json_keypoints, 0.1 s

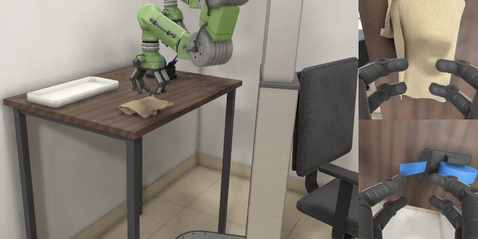R 310 -457 160, -12 3 -99, 98 -18 -12, 32, tips 18 -24 147, 18 24 146, -18 23 146, -18 -24 146. L 298 -8 50, 0 0 -100, 93 -36 0, 32, tips 18 29 131, 18 -20 130, -18 -23 131, -18 23 131. Base. Camera -56 1344 441, 17 -93 -32, -98 -19 3
{"right": {"points": [324.2, -460.0, 279.3, 284.3, -452.0, 163.4, 335.0, -461.2, 157.0], "thumb": [18.3, -24.0, 146.5], "index": [18.4, 23.9, 146.2], "middle": [-18.4, 23.4, 146.4], "ring": [-18.4, -24.2, 146.3]}, "left": {"points": [297.8, -8.3, 170.0, 322.2, -17.2, 49.9, 273.2, 1.4, 50.0], "thumb": [18.4, 28.6, 130.7], "index": [18.4, -19.9, 130.4], "middle": [-18.4, -23.0, 130.7], "ring": [-18.4, 23.2, 130.6]}, "base": [0.0, 0.0, 0.000]}

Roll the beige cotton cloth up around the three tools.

{"right": {"points": [309.4, -460.0, 278.4, 268.3, -447.3, 163.4, 317.6, -462.2, 155.9], "thumb": [18.3, -23.7, 146.4], "index": [18.4, 24.0, 146.1], "middle": [-18.4, 23.5, 146.3], "ring": [-18.4, -24.2, 146.2]}, "left": {"points": [298.1, -8.7, 170.0, 317.9, -15.7, 50.0, 278.1, -0.6, 50.1], "thumb": [18.4, 22.6, 130.7], "index": [18.4, -14.9, 130.4], "middle": [-18.4, -18.0, 130.7], "ring": [-18.4, 18.2, 130.5]}, "base": [0.0, 0.1, 0.000]}
